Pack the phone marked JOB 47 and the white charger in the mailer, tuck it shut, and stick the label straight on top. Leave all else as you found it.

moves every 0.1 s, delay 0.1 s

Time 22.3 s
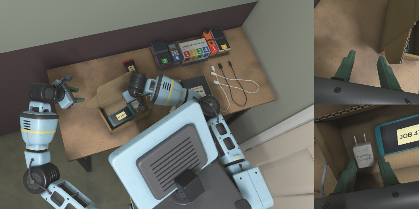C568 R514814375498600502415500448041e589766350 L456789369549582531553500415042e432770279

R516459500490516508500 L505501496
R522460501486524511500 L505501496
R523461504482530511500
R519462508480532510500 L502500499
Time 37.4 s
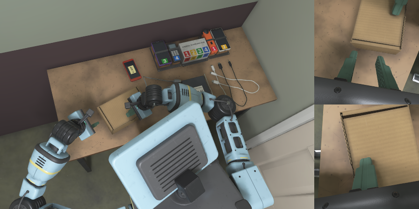C568 R508806355455589491446482582000e608773355 L473793344536579549553525419036e422780253

hold
L500501501
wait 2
R501505499499500499532 L500500500500500500464
R502498500499501500500
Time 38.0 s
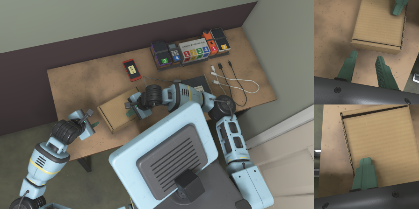C568 R508806355455589491446482582000e608773355 L473793344536579549553525419036e422780253

R505489503500504504500
R509481508499509511500
R515477516498515521500
R522480521496520528500e563521498
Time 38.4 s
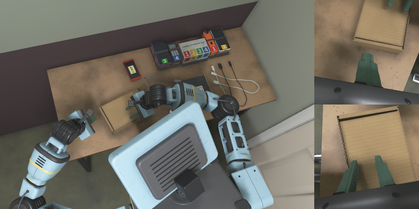C568 R510801356447585493454478586032e614773356 L473794344536579549553525419000e422780253

R527482523492524531500e569527491
R531483522489525532500
R534484521486524532500
R537484519482524531500
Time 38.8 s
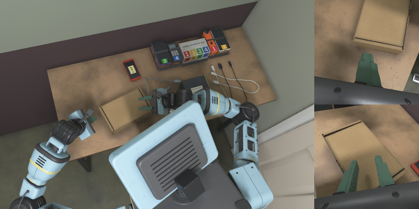C568 R522793365416553511497475597032e642785351 L473794344536579549553525419000e422780253

R540486516479522529500
R541488513477520527500
R543491510474517526500
R544493508472515525500e532526459
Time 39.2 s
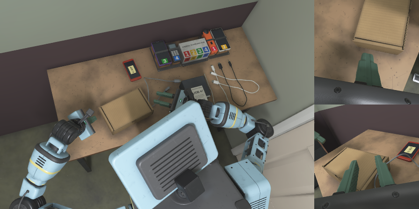C568 R540787371407519531534511594032e662799335 L473793344536579549553525419000e422780253

R545496505471513522500e530520459
R546499501469511521500e528517457
R547503499467510519500e528512455
R548505498466509517500e529503456
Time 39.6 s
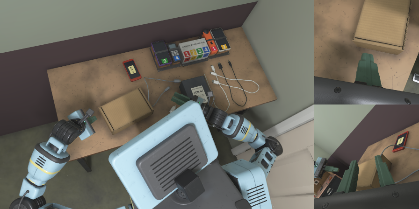C568 R560784372411502545537560571032e676808317 L473794344536579549553525419000e422780253

R547507496466508515500
R546510495466507512500e525494457
R546513494466507510500e517502454
R547515493464508508500e509509453 Le499497499
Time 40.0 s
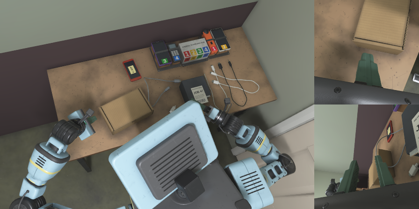C568 R580787369416505554523593528032e687806297 L473793344536579549553525419000e422780253

R548517493464509506500e507505457
R540515494470507503500e506499470
R528511496479505501500e504498482
R515507499489504501500e501499491
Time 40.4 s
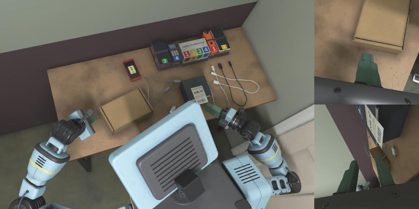C568 R599793365420523556513597478032e691807280 L473793344536579549553525419000e421779253

R505503500496502500500
R501501500
hold
hold
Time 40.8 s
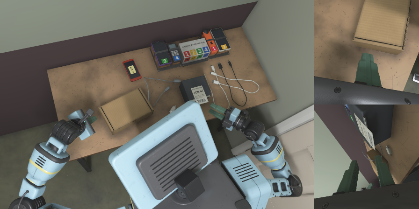C568 R603795364422528556511594468032e691807278 L473793344536579549553525419000e421779253

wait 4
R499502503
R497506507500499500500
R494510513500498500500
R492512517500498501500
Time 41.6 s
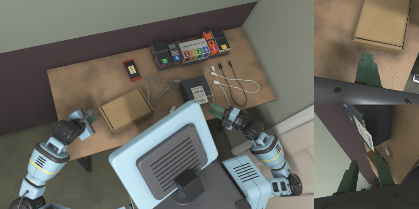C568 R602796366422528555511594468032e691807279 L473793344536579549553525419000e421779253

R491512517
R490510514500499500500
R490508510
R491506507
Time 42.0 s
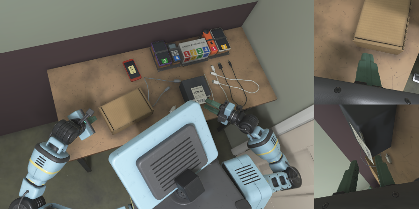C568 R599801372420528554511594468032e691806287 L473793344536579549553525419000e421779253

R494503505
R496502503
hold
hold
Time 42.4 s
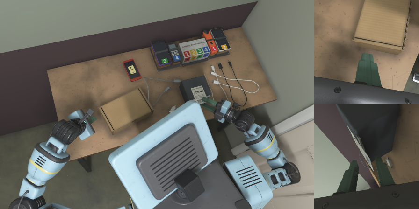C568 R595803375420528553511594468032e690806290 L473793344536579549553525419000e421779253

hold
R499500500500500500468
hold
R500500500
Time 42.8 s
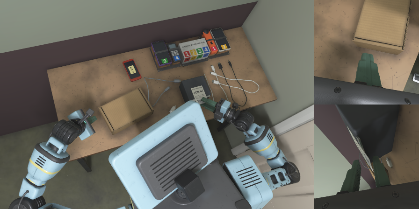C568 R595803376420528553511594468016e690806291 L473793344536579549553525419000e421779253

hold
hold
hold
R501501499
R501498499
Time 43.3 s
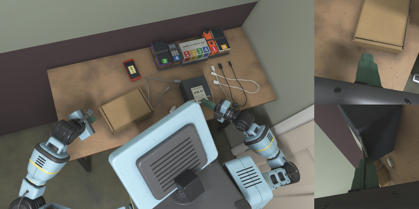C568 R595802376420527554511594469000e690806291 L473793344536579549553525419000e421779253

R501491499
R501483499
R498479496499498501500
R495477492498496503500e504490506 L500500500
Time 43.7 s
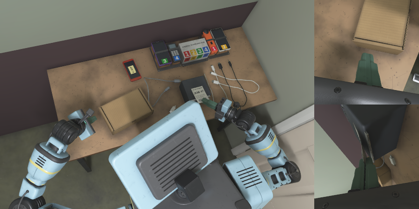C568 R595800375420528553511594468000e690804292 L473793344536579549553525419000e421779253

R488475486497493507500
R476474477496488514500
R467472472494485521500
R463469472493484526500
